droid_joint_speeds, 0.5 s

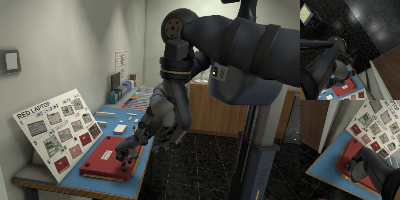R joints 49 0 -86 78 12 -88 95, 502 84 49, 1 1 -100, 97 -24 1, 0, tips 21 44 80, 18 46 124, 6 43 74, -10 40 66, -23 39 60. L joints 74 80 -62 118 92 -99 -157, 442 379 331, 62 -16 -77, 74 -21 64, 31, tips 15 -24 124, 21 -70 125, 4 -69 125, -12 -69 122, -28 -72 110. Torso joints 797. Base. Camera 484 724 522, -11 -95 -29, -99 10 4

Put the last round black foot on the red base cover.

[0.05, 0.02, 0.00, 0.10, 0.05, -0.08, 0.01, 1.00, 0.000, 0.000, 0.000, 0.001, -0.002, 0.001, 0.000, 0.000, 0.000, 0.000, 0.000, 0.000, 0.000, 0.000, 0.000, 0.00, 0.00, 0.00, 0.01, 0.00, 0.01, 0.01, 0.68, 0.000, 0.000, 0.000, 0.000, 0.000, 0.000, 0.000, 0.000, 0.000, 0.000, 0.000, 0.000, 0.000, 0.000, 0.000, 0.003, 0.000, 0.000, 0.000]
